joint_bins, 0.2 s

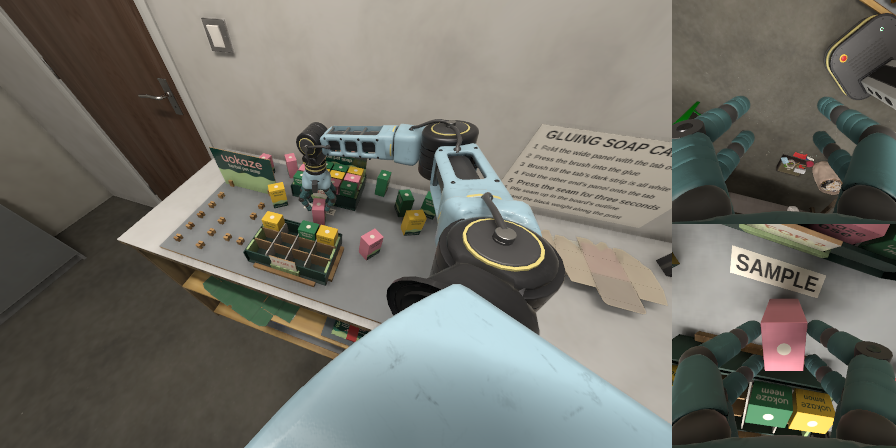R joints 79 63 -91 84 -93 79 -21, 506 -388 97, 0 0 -100, -75 -66 0, 38, tips 19 -27 131, 19 28 131, -19 28 131, -19 -28 131. L joints 96 85 -87 113 -85 98 -103, 403 390 240, 0 -1 -100, -65 -76 1, 58, tips 18 37 131, 19 -37 131, -19 -37 131, -19 37 131. Torso joints 717. Base. Head -46 50. Camera 107 -55 613, 44 -46 -77, -72 -70 0

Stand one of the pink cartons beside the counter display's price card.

128 128 128 128 128 128 128 50 128 129 128 128 125 127 128 125 127 128 130 128 128 128 128 128 128 128 128 134 128 128 128 128 128 128 128 128 128 128 128 128 128 128 128 128 128 128
